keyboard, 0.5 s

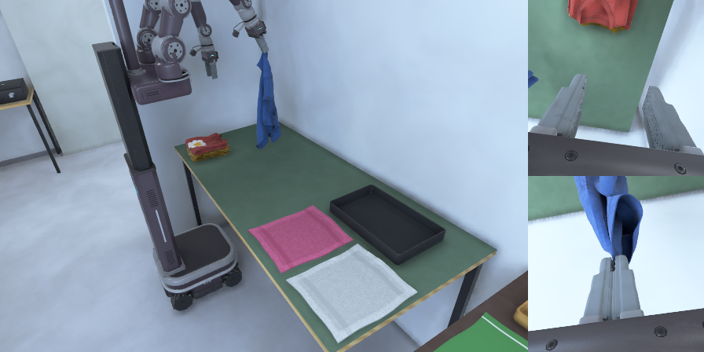R -19 301 1630, 36 91 20, -49 0 87, 3. L -310 441 1796, 1 100 1, -49 0 87, 60. Base. Camera 1629, -4 52 85, 100 7 0

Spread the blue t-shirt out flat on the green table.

R> a1 w2 x3 L> w2 B -1 -5 0.0
